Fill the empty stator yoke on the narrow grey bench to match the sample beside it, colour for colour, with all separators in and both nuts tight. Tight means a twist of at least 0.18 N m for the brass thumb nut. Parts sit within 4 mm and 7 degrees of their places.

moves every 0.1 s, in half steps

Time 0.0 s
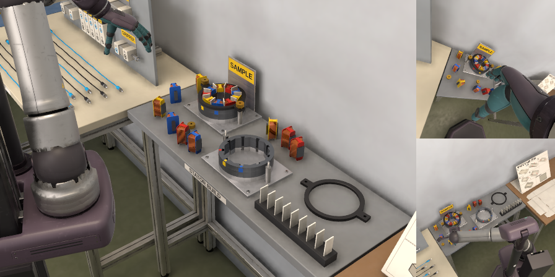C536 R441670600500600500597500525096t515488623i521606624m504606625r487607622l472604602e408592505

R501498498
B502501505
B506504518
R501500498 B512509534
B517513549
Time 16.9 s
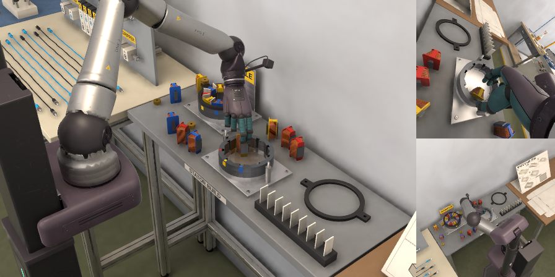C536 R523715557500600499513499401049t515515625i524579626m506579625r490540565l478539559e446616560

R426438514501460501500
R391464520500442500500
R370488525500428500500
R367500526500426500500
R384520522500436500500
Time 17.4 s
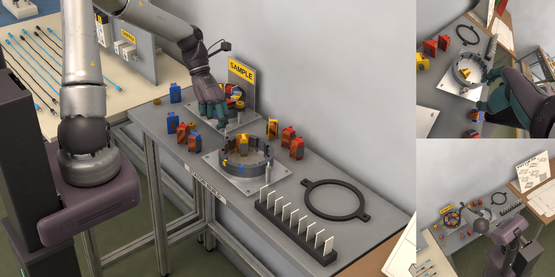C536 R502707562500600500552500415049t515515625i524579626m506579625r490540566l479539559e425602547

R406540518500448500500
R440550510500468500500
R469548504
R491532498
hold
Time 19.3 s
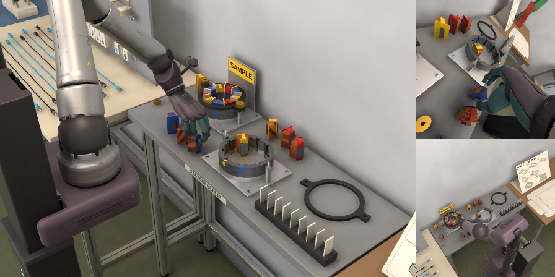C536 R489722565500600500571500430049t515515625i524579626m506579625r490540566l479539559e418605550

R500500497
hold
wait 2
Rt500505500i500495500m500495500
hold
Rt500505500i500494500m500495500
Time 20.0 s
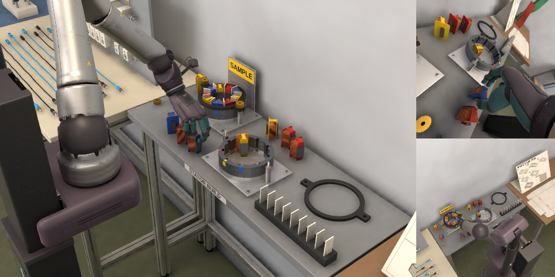C536 R489722565500600500571500430041t515519625i524575626m506574625r490540566l479539559e418605550

Rt500505500i500494500m500495500
Rt500504500i500494500m500495500
Rt500505500i500494500m500495500
Rt500505500i500494500m500495500
Rt500505500i500494500m500495500
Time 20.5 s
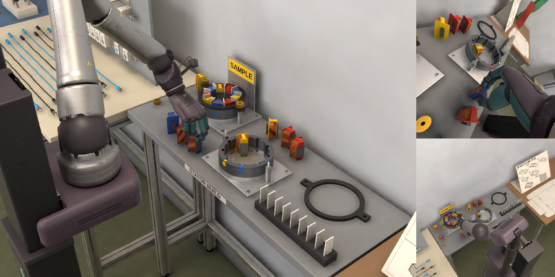C536 R489722565500600500571500430027t515525625i524567626m506568625r490540566l479539559e418605550

Rt500505500i500494500m500495500
Rt500506499i500499499m500495500
Rt500505499i499497499m500499500
Rt501512497i499493498m500496498r500500498l500500498
Rt501519494i498489497m499492496r500500497
Rt502521493i498488496m499491495l501500497
R500496497i498488496m499490496r500500497
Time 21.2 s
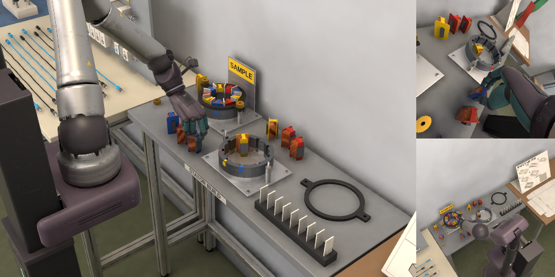C536 R489722565500600500571500430021t515529624i524564626m506564625r490540564l479539558e418605550

R500480497r500500497l501500498
R500458497l500500498
R500424497r500500497l500500498
R501398496
R512384492r500501497l500501498
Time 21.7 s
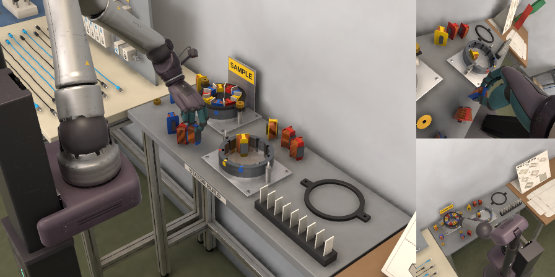C536 R489712565500600500571500430020t515528624i524564625m506564625r490540560l479540554e418599542

R529388486
R568422469
R602460455r500501498l500501498
R627490445499498499500
R626504447
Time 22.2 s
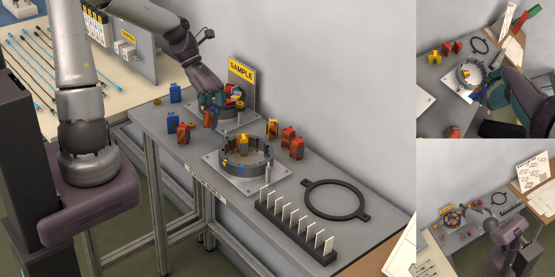C536 R502697560499600500571501430020t515528624i524564625m506564625r490541557l478541552e424594535

R594520458t501520494r499501499
R555530472
R522528487
hold
hold
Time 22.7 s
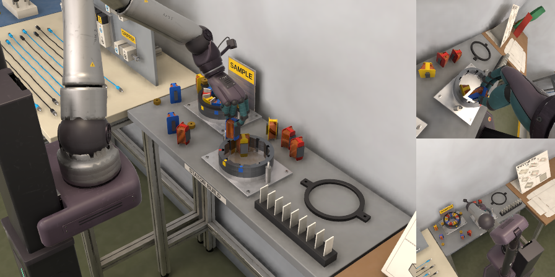C536 R517702553500600500572500431020t515528624i524563625m506564625r490542556l478541551e431597541

hold
hold
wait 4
R500506497
R501518499
R500528500501502501500
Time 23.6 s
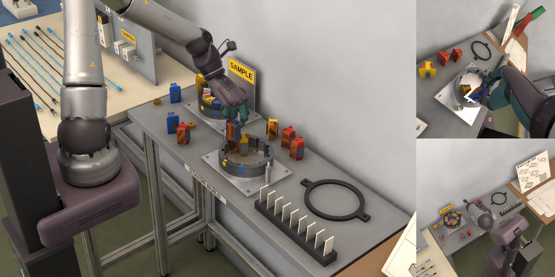C536 R517704553500600500572500431020t515528624i524563625m506564625r490542556l478541551e431598542

R500534500
R499534499
R498532496500500500500
R498528496
R498522496
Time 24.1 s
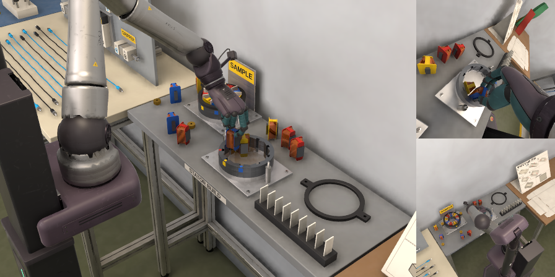C536 R517712553500600500571500430020t515528624i524563625m506564625r490542556l478541551e433601547

R500514497
hold
hold
hold
R499510499
R499524499
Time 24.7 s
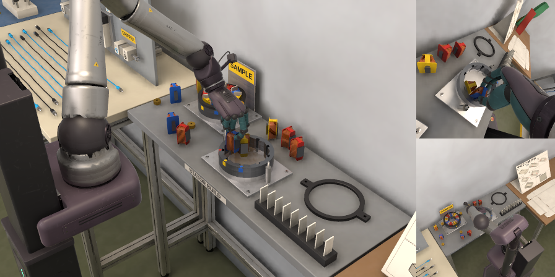C536 R517714554500600500571500430020t515528624i524563625m506564625r490542556l478541551e433603549

R499534499
R500534497
R498524496
hold
hold
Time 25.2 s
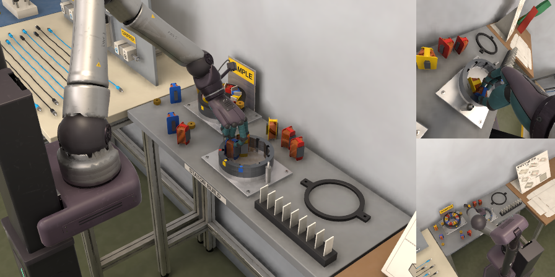C536 R517720554500600500571500430020t515528624i524563625m506564625r490542556l478541551e435606553

R500498497
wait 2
R500500497t501511497i499494498m500495498
Rt501500500i500500501m500499500
Rt500498500i500502500m500502500
Rt500496500i500504500m500504500
Rt500491500i500512500m500511500r500499502l500499501
Rt500486500i500514500m500513500r501497503l501497503
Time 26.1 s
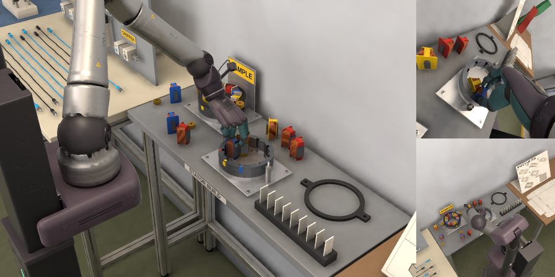C536 R517720554500600500571500430027t515525624i524567626m506567625r490542556l478541551e435606553

Rt501486499r500499506l501498505
Rt501490499i500504499r500500504
Rt500499500i500501500r500500503l500500502
Rt500503500r500500502l500500502
R500490497r500500502
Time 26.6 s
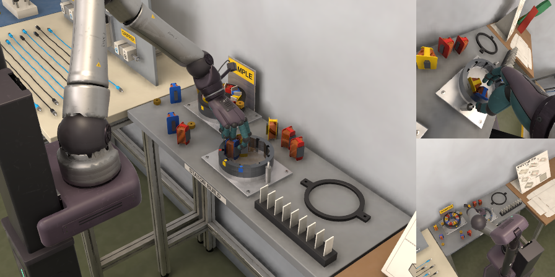C536 R517720554500600500571500430052t515512624i524579626m506579625r490540562l478539556e435606553

R500474497r500500502
R492452503500502500500r500500502l501500502
R478430515500506500500r500500502
R455430535500514500500r500500502
R427452558500522500500l500500501
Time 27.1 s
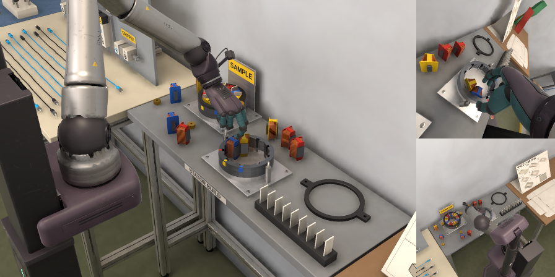C536 R514710556500600500569500428050t515514624i524579626m506579625r490540566l479539559e431601547

R406478574500530500500
R394494585500534500500
R393498586500534500500
R390500587500534500500
R390500587500534503500
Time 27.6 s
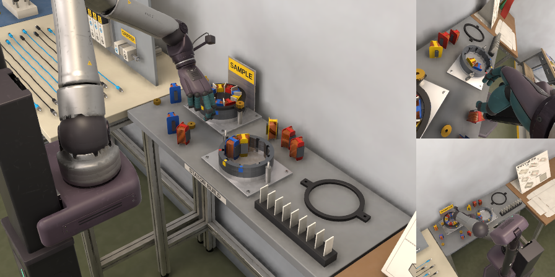C536 R493707574501600500550500414050t515514624i524579626m506579625r490540566l479539560e420605550

R390502587500536503500
R398512581501534501500
R412532568500528500500
R437548549501520501500
R466552526
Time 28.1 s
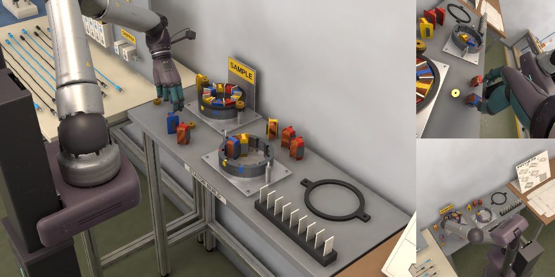C536 R473711591501600500530500405050t515514624i524579626m506579625r490540566l479539560e414613558

R486542509
hold
hold
R500502497500500500500
hold
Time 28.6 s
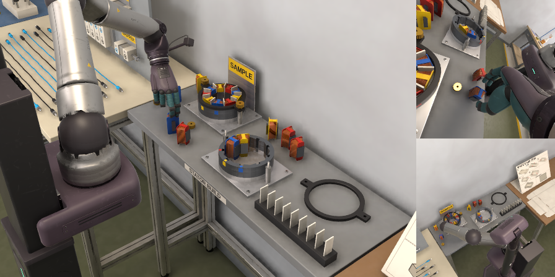C536 R471717592500600500528500404050t515514624i524579626m506579625r490540566l479539560e414616560

hold
R500498497
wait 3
R498510496
R497520495
R498528493500502500500
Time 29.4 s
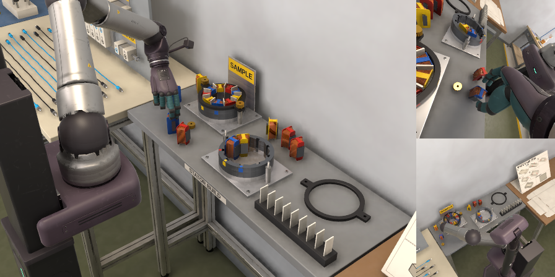C536 R471719592500600500528500404050t515514624i524579626m506579625r490540566l479539560e414617561

R498528493
R498520496
R498510496
hold
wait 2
Rt500505500i500495499m500495500
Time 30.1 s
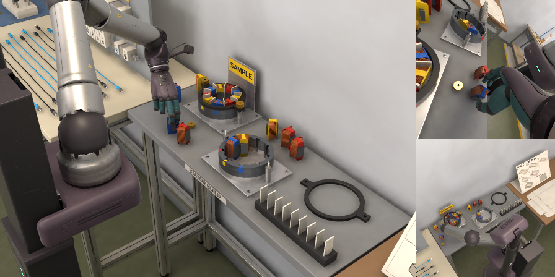C536 R471723591500600500527500404050t515514624i524579626m506579625r490540566l479539560e414619562

hold
Ri500495500m500495500
Rt500503500i500496500m500495500
Rt500503500i500496500m500495500
Rt500503500i500496500m500495500
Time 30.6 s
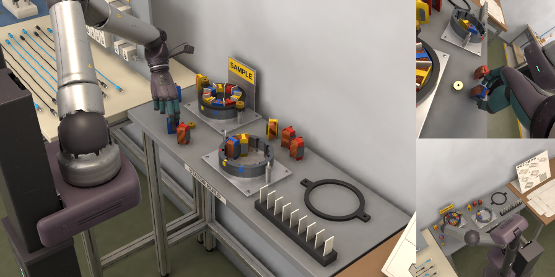C536 R471722591500600500527500404036t515520624i524572625m506571625r490540566l479539560e414619562

Rt500503500i500496500m500495500
Rt500503500i500496500m500495500
Rt499503500i500496500m500495500
Rt499503500i500496500m500495500
Rt500503500i500496500m501500500
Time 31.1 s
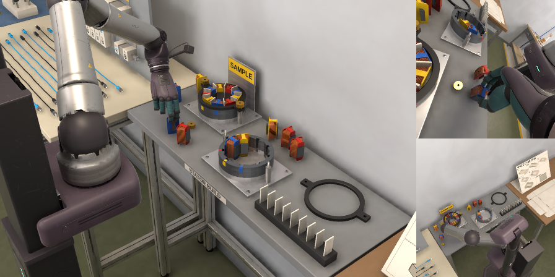C536 R471722591500600500527500404026t515524624i524566625m506564625r490540566l479539560e414619562

Rt500504500i500496500
Rt500499500i500496500
Rt500503499i500499499m500496499
Rt501511497i499495498m499493497r500500497l500501498
Rt502519495i498493497m499490496l501500497
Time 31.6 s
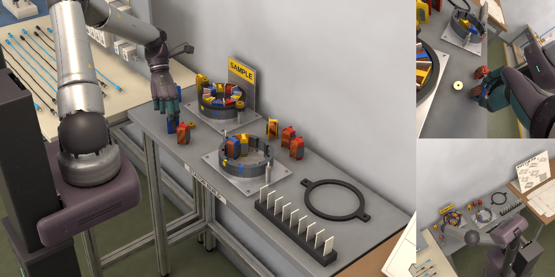C536 R471722591500600500527500404022t515526624i524563625m507563625r490540566l479539559e414619562

R500496497t502519495i499492498r500500497l501500497
R500480497i499491498r500500497l501501497
R500458497m500491497r500500497l501500497
R500426497r500500497l500500498
R500398497r500500497l500500498
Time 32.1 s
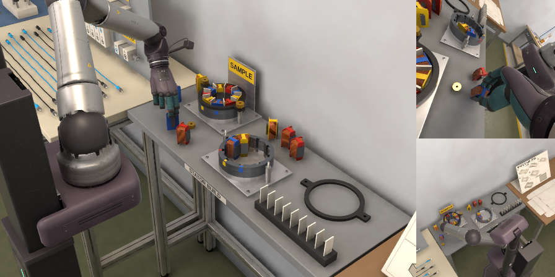C536 R471717592500600500527500404021t515527624i524563625m507563625r490540560l479539554e414616560

R508384491500494500500
R522388482500484500500t501518495r500501497l500501498
R557420460500462500500
R593456438500438500500
R618484423500422500500r500501499l500501499
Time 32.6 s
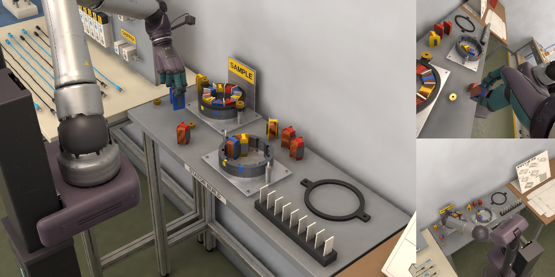C536 R479698586500600501545501411021t515527624i524563625m507563625r490541557l479540552e416604548

R624494415499416499500
R624498415500414497500
R624498415500414497500r499501499
R626498417501412499500
R626498417501414499500
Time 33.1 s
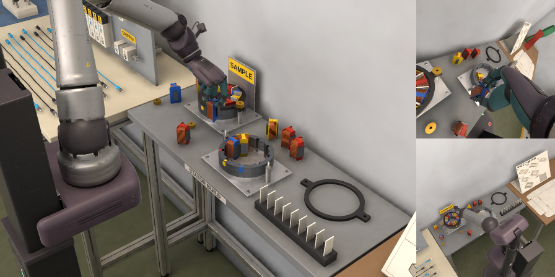C536 R506697569499600500589501454021t515527624i524563625m507563625r490542556l478541551e425593534

R619498419501418499500
R611498425501422499500
R596500435501432499500e571486451
R579500448501446496500e566492460
R564502456501456496500e563494460
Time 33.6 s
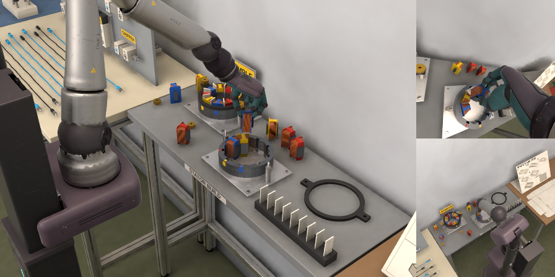C536 R528698554498600500600502507021t515527624i524563625m507563625r490542556l478541551e440589522

R556502462503462497500e564496453
R545512468501472499500e562500461
R531524477501482499500e553506477
R515526486501490499500
hold
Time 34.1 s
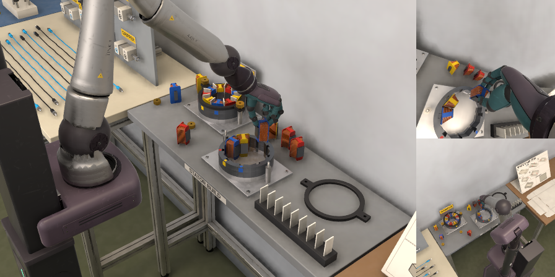C536 R537702548500600500596500527021t515527624i524563625m507563625r490542556l478541551e452589515

R500504497
hold
hold
hold
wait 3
R500506497
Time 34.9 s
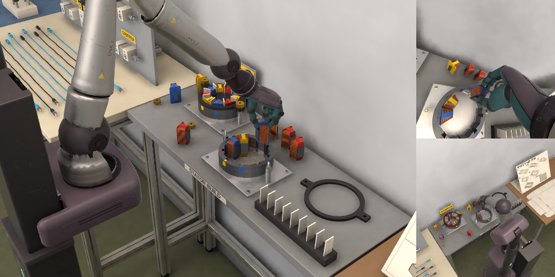C536 R537702548500600500596500527021t515527624i524563625m507563625r490542556l478541551e453589515

R501516499
R501528499500502500500
R501534499
R500536497
R500532497
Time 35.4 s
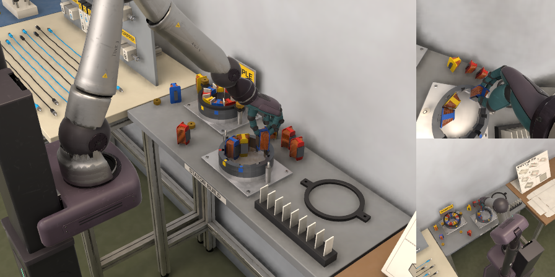C536 R538709548500600500596500526021t515527624i524563625m507563625r490542556l478541551e456591519

R500526497
R499520499
R499514499
hold
hold
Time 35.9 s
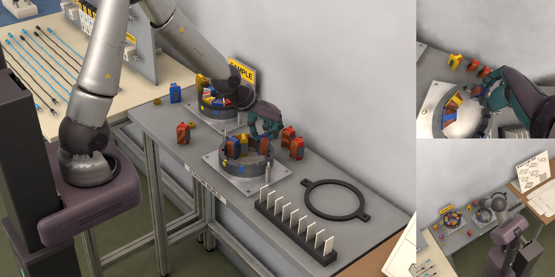C536 R538713548500600500596500526021t515527624i524563625m507563625r490542556l478541551e459593521

hold
R500510497
R500524497
R500534497
R500534497
R499524499
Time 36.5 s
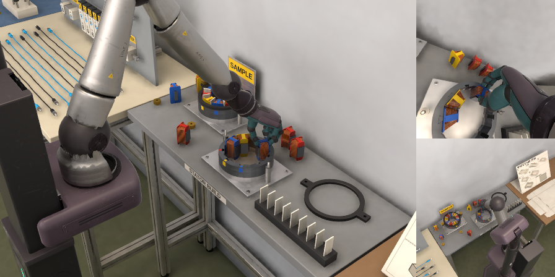C536 R538718548500600500596500526021t515527624i524563625m507563625r490542556l478541551e462595524

hold
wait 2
R500500497t501509498i499495498m499495498
Rt499500500i500499500m500499500
Rt500498500i500502500m500502500
Rt500496500i500505500m500505500
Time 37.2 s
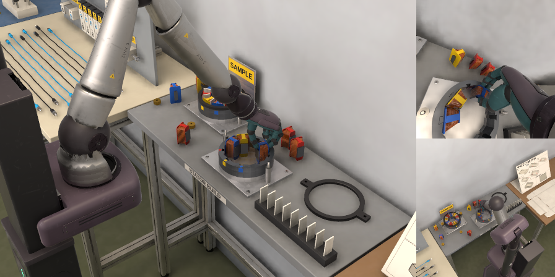C536 R538720548500600500596500526023t515525624i524563625m507563625r490542556l478541551e463596525

Rt500491500i500513500m500513500r500499502l500499502
Rt500487500i500515500m500515500r501497503l500499504
Rt500493500m500512500r500499506l500499503
Rm500508500l501499505
Ri500501500m500502500r500500503l501499504
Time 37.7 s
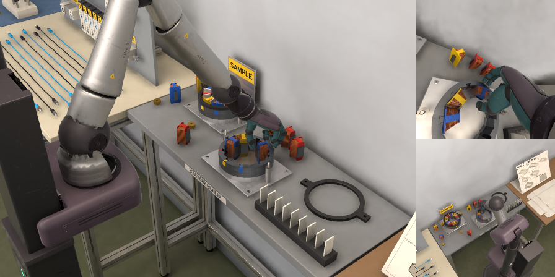C536 R538720548500600500596500526050t515514624i524579625m507580625r490540561l478540555e463596525

Rm500499500r500500502l501499504
R499490499r500500502l500500502
R499476499r500500502
R502454507500502500500r500500502l500500501
R507430519500506500500r500500502
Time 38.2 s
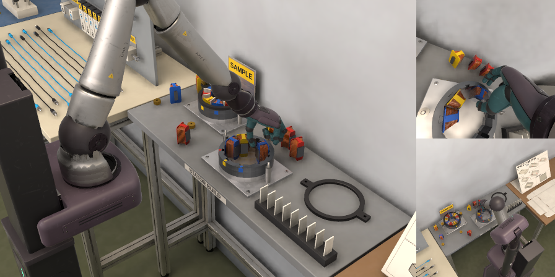C536 R538717549500600500597500526050t515515624i524579625m507579625r490540565l478539559e461595524

R515430549500516500500
R526452582500526500500
R534478611500534500500
R541492625500538500500
R536506618499536499500
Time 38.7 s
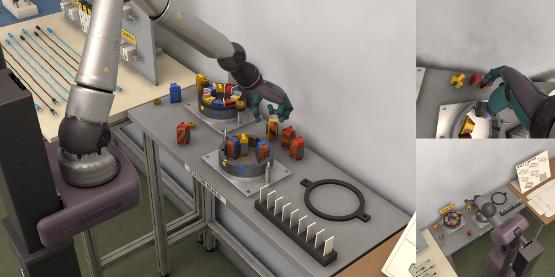C536 R544708566499600500600501507050t515515624i524579625m507579625r490540566l478539560e452600540

R529528599499530499500
R519546568499520499500
R510550536501512499500
R505540512
hold
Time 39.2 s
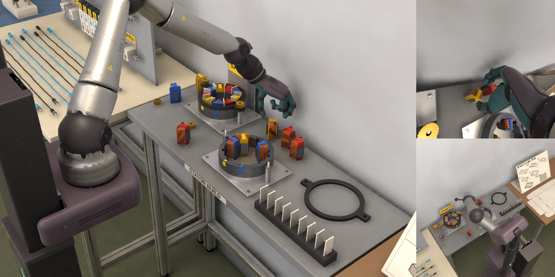C536 R548715580500600500600500493050t515515624i524579625m507579625r490540566l478539560e451614557

R500508497
hold
hold
hold
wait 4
R500508497
